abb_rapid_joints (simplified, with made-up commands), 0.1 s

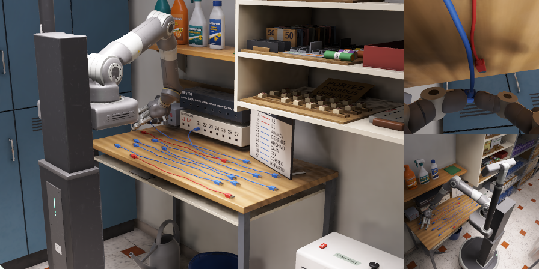R joints -16 63 15 89 -95 -34 -26, 591 464 863, 4 72 -70, -97 18 13, 7, tips 0 -17 159, 30 94 177, 0 13 161, -30 94 176. Torso joints 850. Camera -925 -1677 1544, 63 73 -27, 75 -66 0
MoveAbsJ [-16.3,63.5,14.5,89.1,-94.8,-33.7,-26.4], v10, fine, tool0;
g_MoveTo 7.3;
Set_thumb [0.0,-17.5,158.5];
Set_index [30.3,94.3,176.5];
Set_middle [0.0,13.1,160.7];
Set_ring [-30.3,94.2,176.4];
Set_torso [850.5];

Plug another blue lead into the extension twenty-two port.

MoveAbsJ [-13.3,59.2,19.2,96.7,-81.8,-24.5,-39.2], v400, fine, tool0;
g_MoveTo 0.0;
Set_thumb [0.0,-10.5,154.6];
Set_index [30.3,94.7,176.4];
Set_middle [0.0,1.1,154.2];
Set_ring [-30.3,94.1,176.4];
